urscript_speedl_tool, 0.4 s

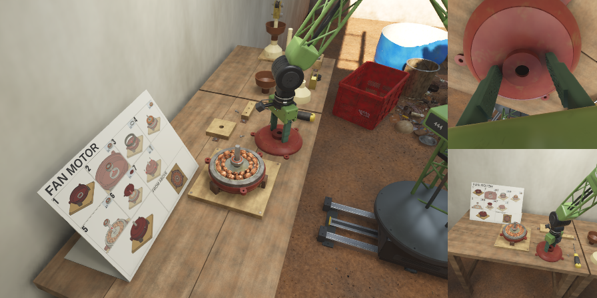R 195 700 899, 0 100 0, -41 0 91, 66. Base. Camera 728, 0 65 76, 100 0 0

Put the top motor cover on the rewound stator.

speedl(in_tool([0.000, 0.000, 0.000, 0.00, 0.00, 0.00]), a=5)
rq_move(191)
set_base([0.000, 0.000, 0.000])
